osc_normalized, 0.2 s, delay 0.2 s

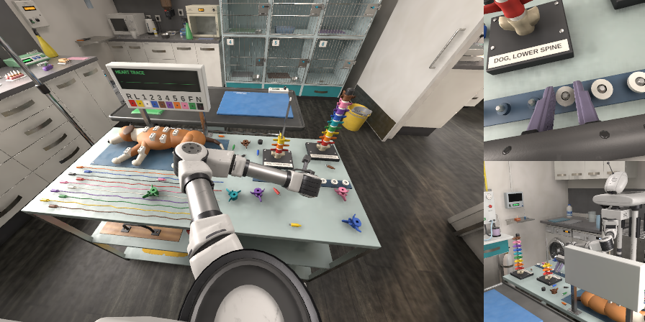R 716 -168 30, 70 0 -71, 1 -100 0, 26. Base. Camera 250 8 603, 69 7 -72, 10 -100 0

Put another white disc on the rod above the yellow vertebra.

[0.014, 0.007, 0.222, 0.000, 0.000, 0.000, 1.00, 0.000, 0.000, 0.000]
